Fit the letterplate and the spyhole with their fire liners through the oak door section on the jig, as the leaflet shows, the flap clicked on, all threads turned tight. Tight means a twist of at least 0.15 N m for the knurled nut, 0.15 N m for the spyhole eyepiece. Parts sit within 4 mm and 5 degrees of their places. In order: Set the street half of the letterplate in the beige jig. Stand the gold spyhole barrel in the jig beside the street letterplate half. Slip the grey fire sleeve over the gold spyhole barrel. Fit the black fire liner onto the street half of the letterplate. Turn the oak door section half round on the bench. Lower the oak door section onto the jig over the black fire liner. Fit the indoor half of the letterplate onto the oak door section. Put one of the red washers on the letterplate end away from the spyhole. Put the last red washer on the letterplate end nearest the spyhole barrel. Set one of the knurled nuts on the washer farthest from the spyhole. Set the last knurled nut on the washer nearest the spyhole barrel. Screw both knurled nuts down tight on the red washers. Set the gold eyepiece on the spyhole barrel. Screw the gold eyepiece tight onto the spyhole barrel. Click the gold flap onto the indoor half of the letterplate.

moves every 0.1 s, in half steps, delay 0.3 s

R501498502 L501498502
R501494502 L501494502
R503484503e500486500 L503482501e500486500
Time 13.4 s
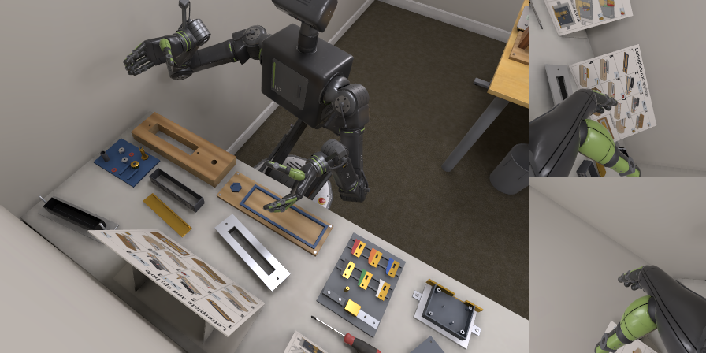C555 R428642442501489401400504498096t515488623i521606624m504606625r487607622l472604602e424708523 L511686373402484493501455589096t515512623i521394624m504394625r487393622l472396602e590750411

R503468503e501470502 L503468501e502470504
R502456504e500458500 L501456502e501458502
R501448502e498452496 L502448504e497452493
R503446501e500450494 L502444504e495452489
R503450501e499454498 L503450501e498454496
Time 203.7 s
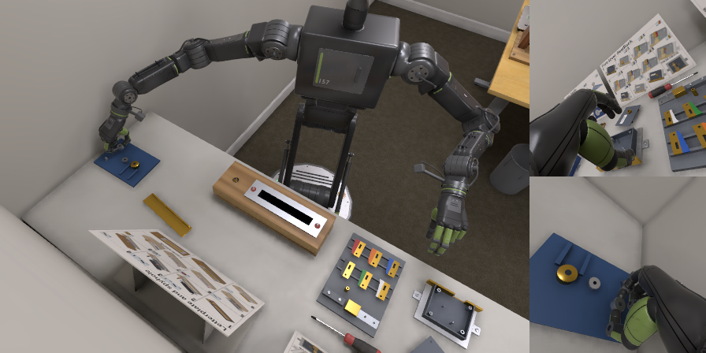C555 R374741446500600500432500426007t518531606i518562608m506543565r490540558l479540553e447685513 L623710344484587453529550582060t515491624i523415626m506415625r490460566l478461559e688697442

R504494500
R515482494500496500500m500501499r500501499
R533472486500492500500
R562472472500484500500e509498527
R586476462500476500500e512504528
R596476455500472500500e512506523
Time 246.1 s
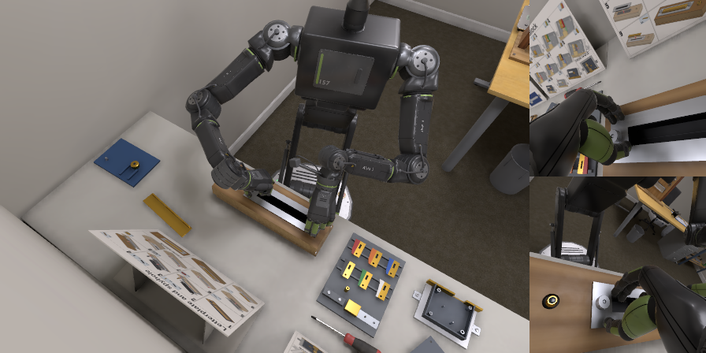C555 R504726394500600500586500552035t515522625i524572625m506571625r490540566l479539560e459685446 L544727365499600501524499597034t515478624i524430625m506428625r490460566l479461559e621704402

R463498511t502503500 L544500518t493498499
R454498478t500501500 L523500549
R476498462 L491500545t500499500
R507498460 L464498524t501500500e468498496
R525498457 L449498519
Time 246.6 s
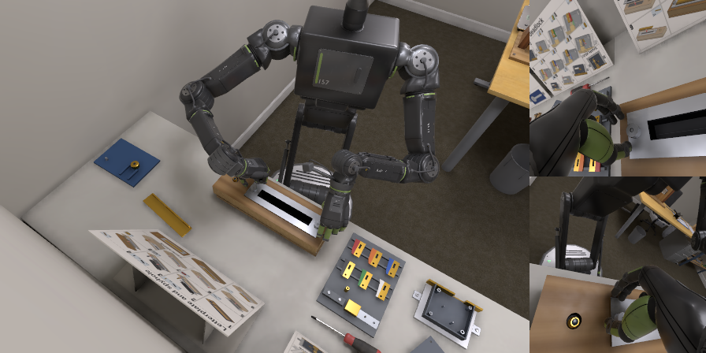C555 R498726403500600500586500552035t515522624i524572625m506571625r490540566l479539560e453685455 L554727364499600501524499597035t515479624i524429625m506428625r490460566l479461559e631705403

R530498457m498494499 L445500514i501506500
R542498487m499495499 L457502485i500506500m501502500
R551496518i499495499m500499500 L472502460i500501500
R537498526 L490496465
Rm500501500 L499494487
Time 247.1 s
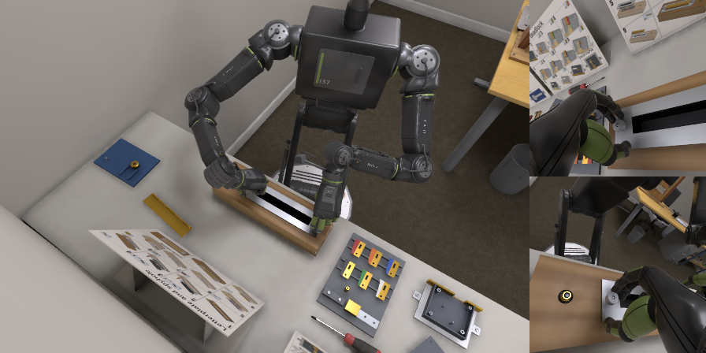C555 R499726392501600501585499552038t515522624i525576626m506572625r490540566l479539560e459684446 L547726370499600500523500597037t515478624i524428625m505424626r490460566l479461559e624706404

Ri500501500 Li500499500
L503498501
hold
R503496501
Re506508498 L504498500
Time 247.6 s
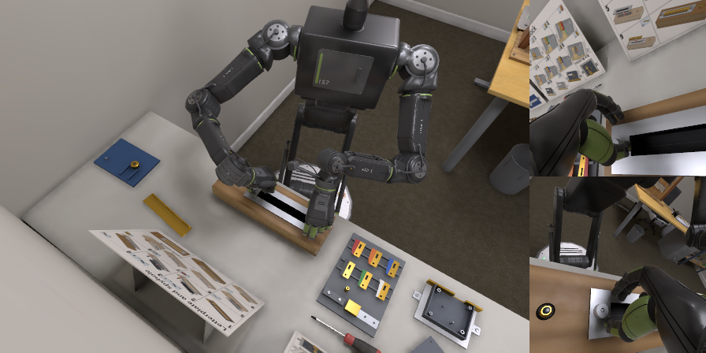C555 R505726395500600500586500551035t515522624i524571625m506572625r490540566l479539560e459686447 L543727364499600501524499597035t515478624i524429625m506428625r490460566l479461559e620704402

L504500500
hold
R503498501
hold
hold
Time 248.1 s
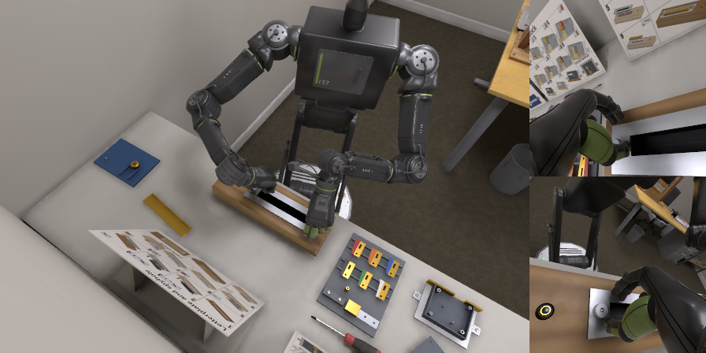C555 R505726395501600500586499552035t515522624i524572625m506572625r490540566l479539560e459687447 L543727364499600501524499597035t515478624i524428625m506428625r490460566l479461559e621704402

R492498518 L523498497
R481498536 L542498491
R477498544 L550498490
R478498542 L551498492
R479498517t503503500 L537498506t491496500
R482498488t501501500 L512498523t495496500e512502502
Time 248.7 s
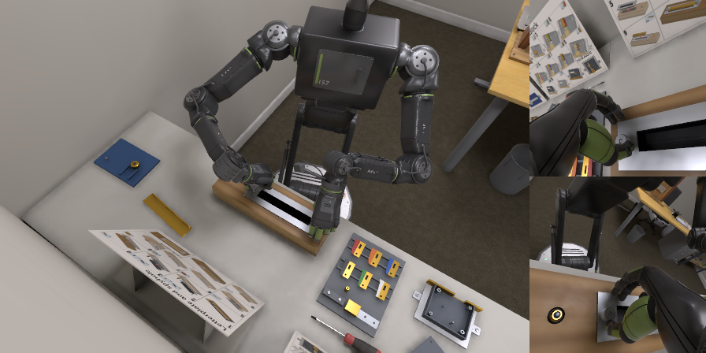C555 R502726399500600500586500551038t512519624i524572625m506572625r490540566l479539560e457687450 L547727363499600501524499597037t521480624i524428625m506428625r490460566l479461559e624705402

R495500472 L486502523t499499500
R509502470 L471502514t501500500
R510500483 L478500509
R507498495
hold
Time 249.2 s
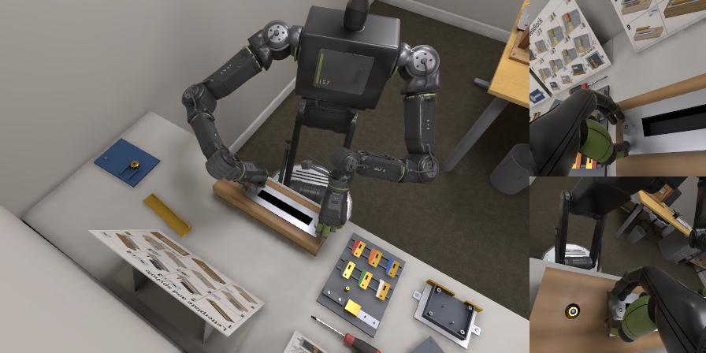C555 R499727399501600500586499552035t515522624i524572625m506572625r490540566l479539560e455686453 L551727366499600501524499597035t514478624i524428625m506428625r490460566l479461559e630705403

hold
hold
hold
hold
R502498499
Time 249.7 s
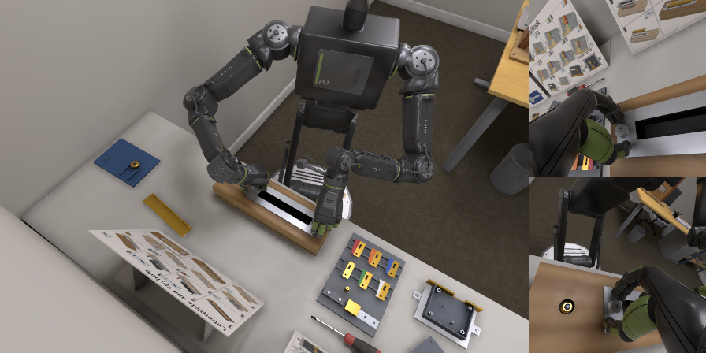C555 R500727397500600500586500552035t515522624i524572625m506572625r490540566l479539560e456686450 L549728366499600501524499597035t515478624i524428625m506428625r490460566l479461559e627706403

hold
hold
hold
R503498503
R506498504
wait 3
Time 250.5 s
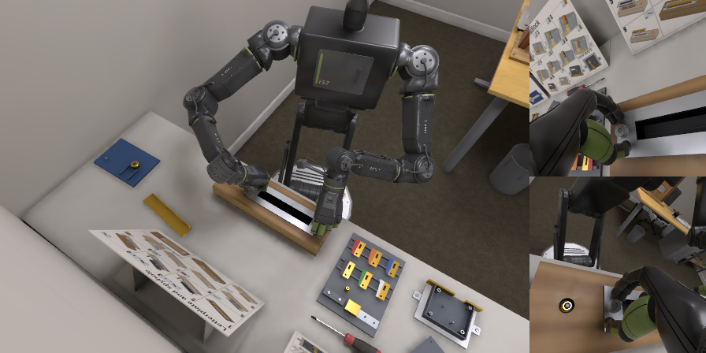C555 R499727397500600500586500552035t515522624i524572625m506572625r490540566l479539560e457686450 L549728366499600501524499597035t515478624i524428625m506428625r490460566l479461559e627706403

R503498501t500504500i500496500m500495500 Lt500495500i500505500m500505500
hold
Rt499504500m500495500 Lt500495500i500505500m500506500
Rt499504500i500496500m500495500 Lt500496500i500505500m500505500
Rt500504500m500495500 Lt500496500i500505500m500505500
Rt500504500i500496500m500495500 Lt500496500i500505500m500506500
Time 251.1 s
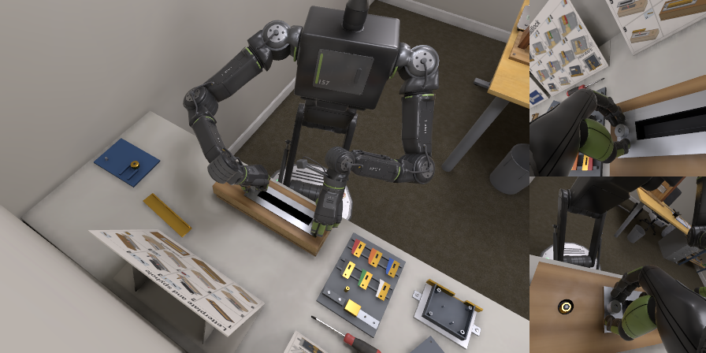C555 R500727397500600500586500552027t515526624i524568625m506567625r490540566l479539560e457686450 L549728366499600501524499597025t515473624i524433625m506434626r490460566l479461559e627706403

Rt500504500i500496500m500495500 Lt500496500i500505500m500506500
Rt500504500m501500500 Lt500501500i500505500m500501499
Rt500499500i500496500m500501499
Ri500496501 Lt500491498i499503499m500506498r500500499
Rt500502499i500501500m500499499 Lt501485496i498505497m500509497r500500497l500500498
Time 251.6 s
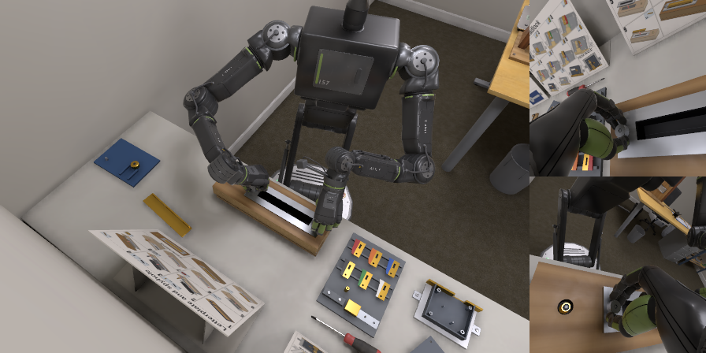C555 R500727397500600500586500552017t515530624i524563625m506562626r490540566l479539560e457686450 L549727366499600501524499597016t515470625i524439626m506439627r490460566l479461559e627706403

Rt501509498i499498499m500495499r500500499l500501499 Lt501487497l501500497
Rt501512497i499497498m500494498r500500497l501500497 Lt501487496i499507498r500500497
Rt500510498m500495499l501500497 Lr500500497l501499497
R503498503500524500500t500510497i499495498m500494498r500500497l501500497 L503498501500524500500r500500497
R503498503498570501500t500512497m499493498r500500497l500500497 L503498501500568500500m499508497r500500497l500500498
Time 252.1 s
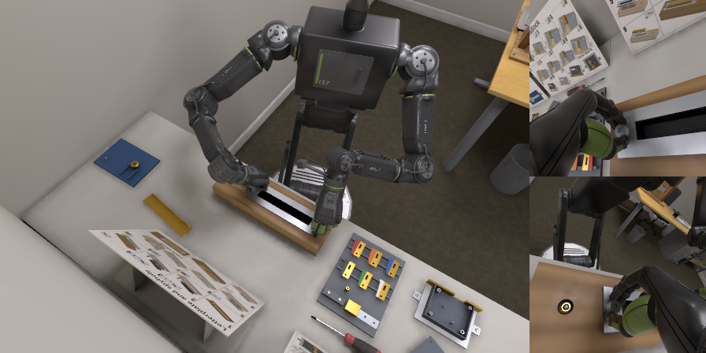C555 R500727397500600500586500552016t515531624i524562625m506562625r490540566l479539559e457686450 L549728366499600501524499597013t515468624i524440625m506440626r490460563l479461557e627706403

R503498501498600501500t501513496m499493497r500500497 L501498502500600500500i498506498r500500497l500500498
R503498501497610499500t503513496r500500497l500500498 L502498504501610502500t498486496l500500498
R503498501497610499500t505513496r500500497l500501498 L503498501501610502500t496484495i499508497m500508497r500499498l500499498
R503498501499606498500i499496499m500493497l500501498 L504498498499606503500t494484494i499509496m501509496r500499498e524452475
R504496498499590498500t507514496i499495499m500492497r500501498l500501498 L504496498500590504500t492484494m501509496l500499499
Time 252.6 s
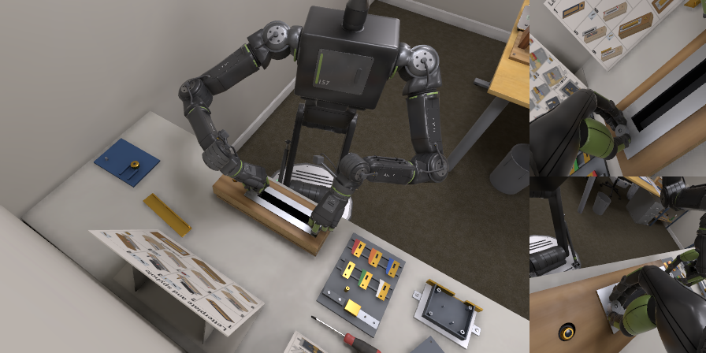C555 R500727398499600500599501490013t512533624i524560624m506561625r490540560l479539554e449686465 L549728367500600501577499563012t520467624i523441626m505441625r490460559l479460553e638701401

R504496498497558499500t508515495m500491496 L504496498502558504500t490484494i498508497r499499499l500499499
R502496499497534499500t509517495i498495499m499490496l500501499e501510517 L502496499501534502500t488484494
R504496498499524498500i498495498r499501499e508522510 L501496502500524500500
R511494495500518500500l500501499e528560504 L503496501500522500500t486485494r500498499
R509494496500520500500t510517494r499501499e555604503 L503496501500522500500
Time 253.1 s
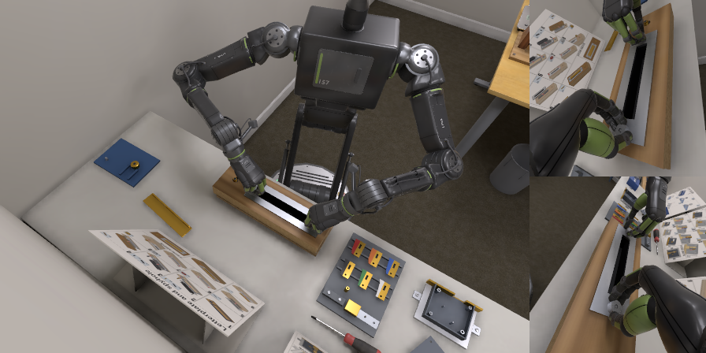C555 R500727398500600500572500431012t511533623i524559625m506562625r491541557l479540552e444684477 L549728366499600501600501503010t523466624i524441625m506442625r490459557l478459551e640693397

R506494498500522500500e573618504 L503496501500522500500
R507496501500522500500t511520493m500495497r500502499e580606499 L503496501500522500500
R507496501500522500500e582590494 L503496501501522502500
R507496501500522500500e582576488 L503496501500522500500
R510496502502520499500e576560485 L501496502500522500500
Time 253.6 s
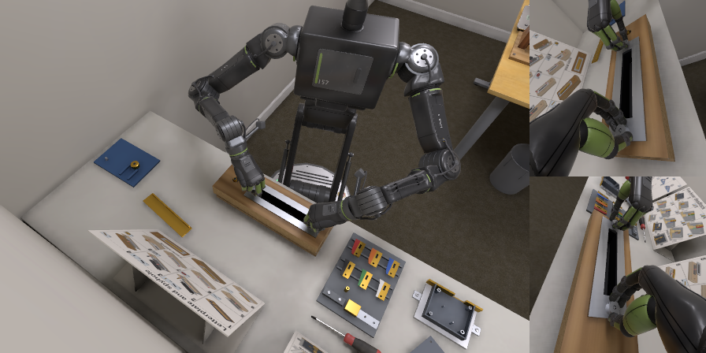C555 R500727397500600499557499418013t512531624i523559624m505558624r490542556l478542551e454702480 L549728366499600500598501483011t523467624i524441625m506442625r490457556l478459551e638692395

R510496502502514499500e549534488 L502496504500514500500
Re520512492 L502496504500506500500
Rt511520493m500497499
Lt492482494i499509497m500507496
L503496503500506500500
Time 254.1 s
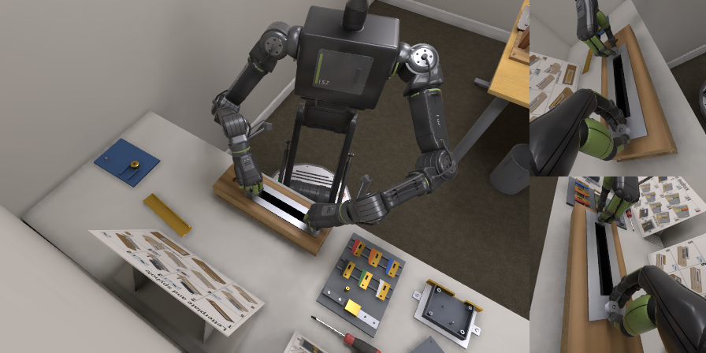C555 R499727397500600499542499409012t512532624i523560624m505557623r490543556l478542551e473720479 L549728366499600500594501467012t517468624i524440625m506443625r490457556l478459551e634691394

L503496503500542500500
L502496504500580500500
Rt512520493 L502494504502566499500
L504494505502528499500t500484495i497511497m500505498
L509496505t510486496m500504499
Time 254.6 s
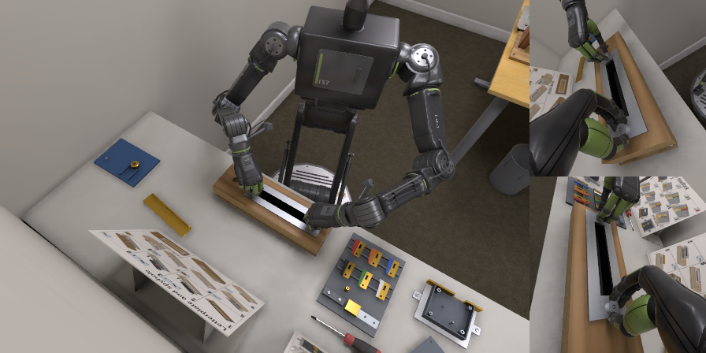C555 R499727397500600499542500409012t512532624i523560624m505557623r490543556l478542551e473720479 L549728366499600500586501448011t514467624i525439626m506443625r490457556l478459551e631690393

Li497510497m500504499
Rt509516495m500498499 Li498511496
Rt504506499i499498500m500499500 Lt510493498i498507497m500500499r500501502l500500501
Rt500499500i500501500m500501500 Lt509505501i499498499m500491501r500504504l501501505
Rt500497500i500503500m500503500 Lt508514503i500492500m500484502r500502508
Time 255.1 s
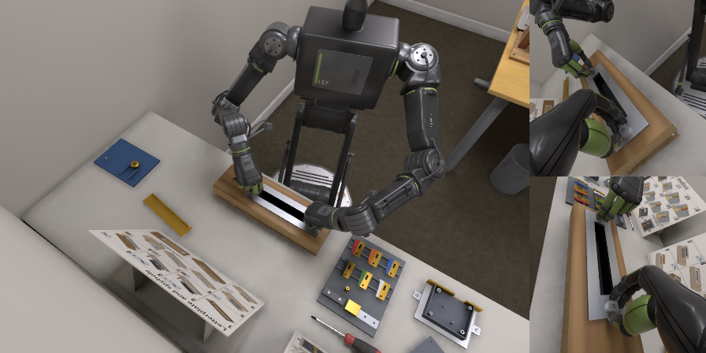C555 R499727397500600500542500409012t513532624i524561625m505557623r490543556l478542551e473720479 L548727366498600501572502431001t506460622i524440626m506448623r490457556l478459551e623686391

Rt501496499i500505500m500506500 Lt508515503i500491500m500484502r500501505l501502506
Rt503494499i500506500m500510501r500499502l500499501 Lt509513502m500491501r500500503
Rt504495500i500505501m501509502r500498506l501498505 Lt503506500r500500502
Rt503497500r500498504l500499504 Lt500501500r500500502l500500502
R500500500500494500500t501500501r500497504l500499503 L500500500500494500500r500500502l500500501
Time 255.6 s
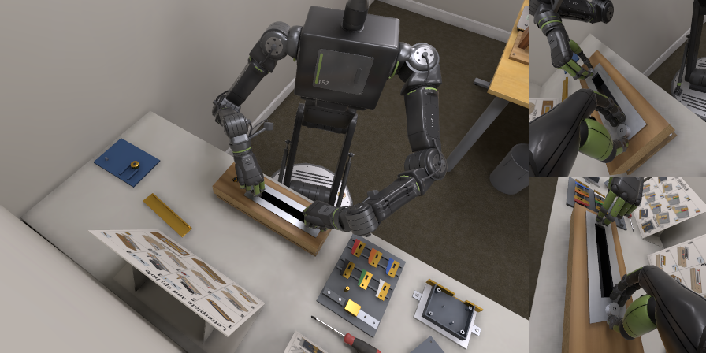C555 R500727397500600499542499409022t512526624i523565625m505561623r490543556l478542551e473720478 L549727366499600501572502431027t514474625i524432626m506432625r490460563l479461558e623686391

R501500502501458502500i500501500r500498504l501498503 L501500502500458500500t499498500i500501500
R502498504503416501500 L503500501499416498500
R502496504502396499500l501499502e471464447 L505498502500396500500
R501498502500392500500r500501502l500500501 L503498503501394502500e564538529
R503498501500392500500l500501501e469444431 L502498504501394502500e531558539
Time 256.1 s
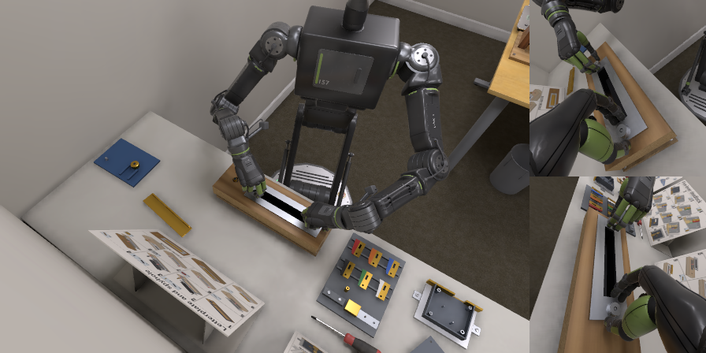C555 R500727397500600500561500421031t515523625i524569626m506569625r490539563l479538557e471718477 L549728366500600501586501448031t515476625i524431626m506430625r490460566l479461560e626688392

R501496502500396500500e456420432 L502498504500396500500
R495496504502426499500l500501501e468436450 L499498503498424501500e499534524
R497498503 L501496502499468503500
R501500502500494500500 L502498504
hold
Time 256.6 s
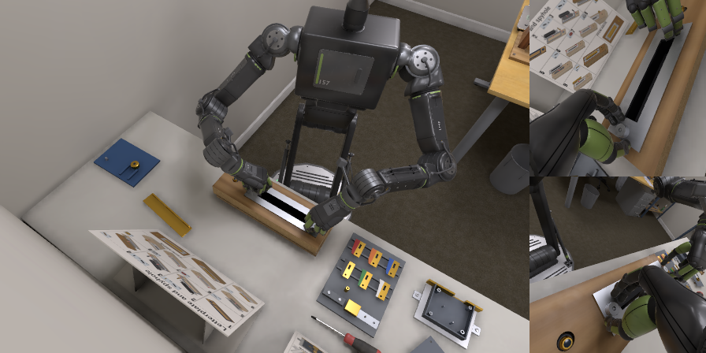C555 R500727397500600500600500506031t515524625i524569626m506569625r490540566l479539559e462704461 L549728366499600501591500541030t515476624i524431626m506430625r490460566l479461560e640699400

hold
Rt500503500i500497500m500498500 L501498502t500498500i500503500m500502500
Rt500506500i500494500m500495500 Lt500495500i500506500m500505500
Rt500506500i500494500 Lt500495500i500506500
Rt500506500i500494500m500495500 Lt500495500i500506500m500505500
Rt499505500i500494500m500495500 Lt500496500i500506500m500505500
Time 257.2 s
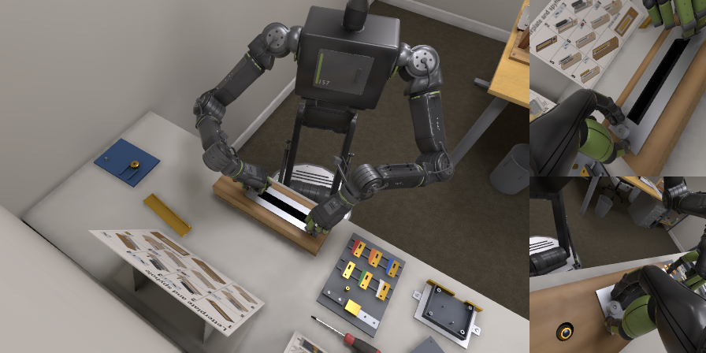C555 R500727397500600500599500513029t515524625i524569626m506568625r490540566l478539559e461701459 L549728366498600501588501548029t515475624i524432626m506431625r490460566l479461560e640702402

Rt499500500i500494500m500495500 Lt500501500i500506500m500505500
Ri500499499m500495500 Lm500505500
Rt500508498i499496499m500498499 Lt500496499m500501499
Rt501516496i499494498m500496498r500501498l501500498 Lt501488497i499506498m500503498r500500499l500500499
Rt501517495i499492498m500496497r500500497 Lt501482495i498509497m500506497r500500497l501500497
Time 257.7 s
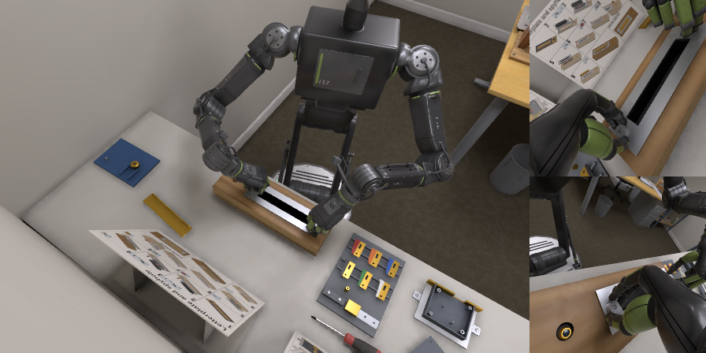C555 R500727397500600500599500513016t515530625i524560626m506561626r490540566l478539559e461701459 L549727366498600501588501547016t515471625i524440626m506438626r490460566l479461560e640701402

R503496501500502500500i499492497m500494497r500500497l501500497 Lt502480494i498510496m500508497
R503498503500532500500r500500497 L503498501499532498500r500500497l501500497
R503498503500574500500r500500497l501500498 L503498501499574498500i498511496m499508497r500500497l501500497
R503498503497598499500t502516496r500500497l500500498 L503498501500598500500t500481494
R503498501497604499500t506516496r500500497l500500498 L503498501501604502500r500500497l500500498
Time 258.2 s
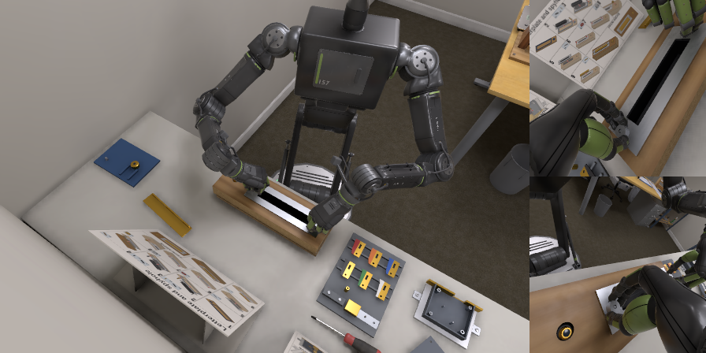C555 R500727397500600500600500509013t515532625i524559626m507560625r490540563l479539556e461701459 L549728366499600501589501545013t515469624i524442626m506440625r490460563l479461557e640701402

R504496498497582499500t509517495i498493498m499492497l500500498 L503496501499584503500t495482494i497512495l500500498
R504496500499540498500t512515496r500501497l500501498 L500496500499542503500t492483494r500499497
R505496502500512500500t513517495i498492498
Rt514519494i497491497m499493497l500501499 L503496501500502500500t488483494l500499499
Rt514521493i497490496r499501499l500501499
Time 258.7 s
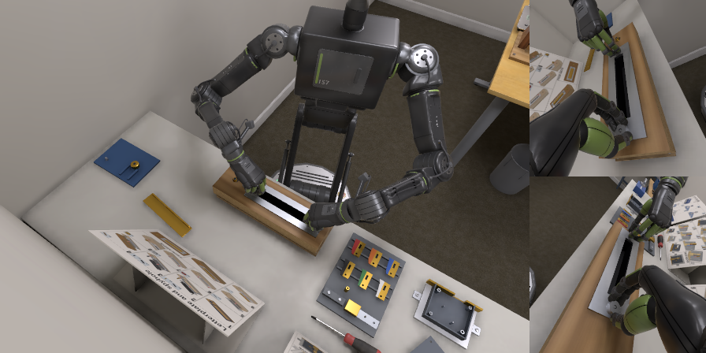C555 R500727397500600500577500436011t508533624i525558625m506559625r490540559l479539553e456704476 L549728366499600501595501469010t523467624i525442626m505442624r490460559l479461553e634694396

Rt515521493 Lt487483494r499499499l500499499
Rt508510497i499495498m500497498
Rt499500500i501500500m501500500r501499500l500499501
Rt500498500i500502500m500503500 Lt487482493i497511496m501505497r500498499l500499499
Rt500496500i500504500m500504500
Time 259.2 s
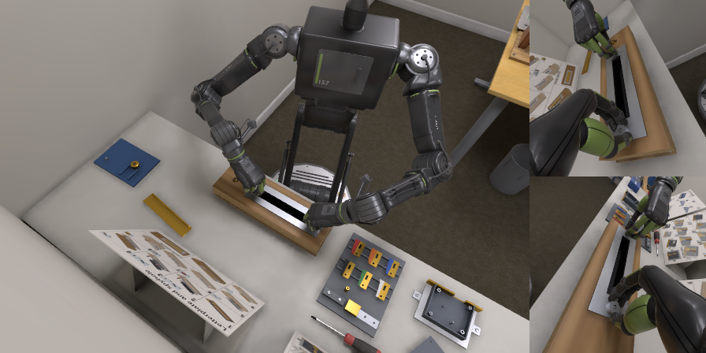C555 R500727397500600500575500434011t509533624i524558625m505558624r490542556l478541551e456704477 L549728366499600501594501467010t522467624i525442626m505442625r490459557l479460552e633693395

Rt503491500i501512500m500511500r500499502l501500502
Rt506492500i499510500r500499503l501498503
Rt506495500i499506500m500505501r499501505l501499505
Rt504500500r499500505 Lt494483494l500499500
R501500502500474500500l500500503
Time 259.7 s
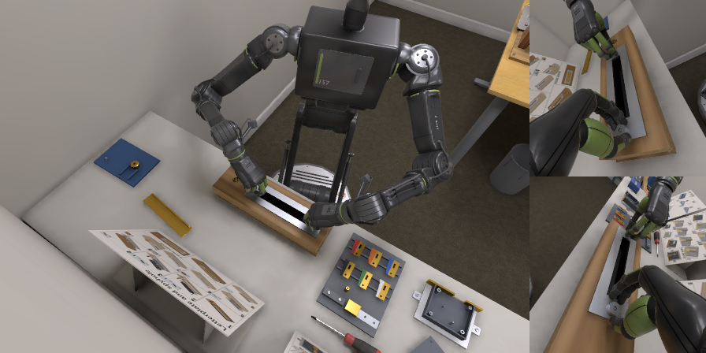C555 R500727397500600500575500434027t509525624i526567626m506567625r491540558l478540553e456704477 L549728366499600501594501467011t518467624i525441626m505441625r490457556l478459551e633693395

R501500502501430502500r500499503l500500502e508494451
R500498500501400502500t501501500r500500502
R500496500502390499500i499499500r500500502l500500501
R501496502502388499500e517464411
R502496504500388500500e507440413 Lt497483494m501506498
